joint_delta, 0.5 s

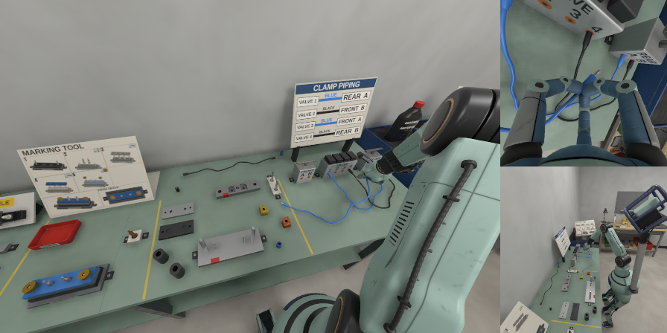R joints 51 32 102 43 16 8, 409 -465 92, 40 -30 -87, -17 -95 25, 1, tips 0 -10 134, 4 3 130, -9 7 134. Torso joints 298. Base. Head -15 45. Camera 49 189 673, 68 -18 -71, -26 -97 0

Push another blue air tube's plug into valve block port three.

R520527512762539132499t500507495i496497498m510493492 B500500500
